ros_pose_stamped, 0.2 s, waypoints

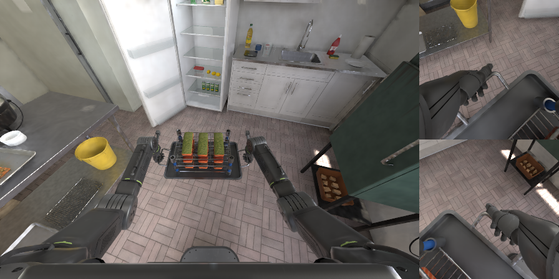R 608 -176 77, 23 63 -74, 17 -78 -61, 0, tips 53 81 67, 19 67 86, 4 60 87, -11 57 83, -26 55 73. L 610 246 76, 22 -63 -74, -18 -77 61, 0, tips 54 -81 67, 19 -67 86, 4 -59 86, -11 -57 83, -27 -56 74. Base. Head 0 49. Camera 141 1 755, 65 0 -76, 0 -100 0
right_pose: {position: {x: 0.6082, y: -0.1764, z: 0.0771}, orientation: {x: -0.932, y: -0.043, z: -0.138, w: 0.332}}
right_gripper: {position: 0.0000}
right_thumb: {thumb_x: 0.0529, thumb_y: 0.0807, thumb_z: 0.0667}
right_index: {index_x: 0.0191, index_y: 0.0666, index_z: 0.0859}
right_middle: {middle_x: 0.0041, middle_y: 0.0598, middle_z: 0.0871}
right_ring: {ring_x: -0.0108, ring_y: 0.0568, ring_z: 0.0826}
right_little: {little_x: -0.0265, little_y: 0.0555, little_z: 0.0735}
left_pose: {position: {x: 0.6105, y: 0.2463, z: 0.0764}, orientation: {x: 0.932, y: -0.048, z: 0.134, w: 0.333}}
left_gripper: {position: 0.0000}
left_thumb: {thumb_x: 0.0536, thumb_y: -0.0809, thumb_z: 0.0668}
left_index: {index_x: 0.0190, index_y: -0.0670, index_z: 0.0862}
left_middle: {middle_x: 0.0042, middle_y: -0.0594, middle_z: 0.0864}
left_ring: {ring_x: -0.0111, ring_y: -0.0572, ring_z: 0.0830}
left_little: {little_x: -0.0265, little_y: -0.0556, little_z: 0.0738}
base: {forward: 0.0000, left: 0.0000, turn_left: 0.000}
head: {pan: -0.001, tilt: 0.849}

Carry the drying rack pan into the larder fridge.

right_pose: {position: {x: 0.6066, y: -0.1776, z: 0.0818}, orientation: {x: -0.936, y: -0.043, z: -0.135, w: 0.323}}
right_thumb: {thumb_x: 0.0513, thumb_y: 0.0815, thumb_z: 0.0665}
right_index: {index_x: 0.0196, index_y: 0.0624, index_z: 0.0840}
right_middle: {middle_x: 0.0041, middle_y: 0.0597, middle_z: 0.0870}
right_ring: {ring_x: -0.0106, ring_y: 0.0570, ring_z: 0.0830}
right_little: {little_x: -0.0257, little_y: 0.0538, little_z: 0.0735}
left_pose: {position: {x: 0.6088, y: 0.2468, z: 0.0812}, orientation: {x: 0.936, y: -0.048, z: 0.131, w: 0.324}}
left_thumb: {thumb_x: 0.0531, thumb_y: -0.0809, thumb_z: 0.0667}
left_index: {index_x: 0.0197, index_y: -0.0635, index_z: 0.0842}
left_middle: {middle_x: 0.0041, middle_y: -0.0590, middle_z: 0.0867}
left_ring: {ring_x: -0.0111, ring_y: -0.0571, ring_z: 0.0829}
left_little: {little_x: -0.0261, little_y: -0.0543, little_z: 0.0734}
base: {forward: 0.0925, left: 0.0261, turn_left: -0.017}
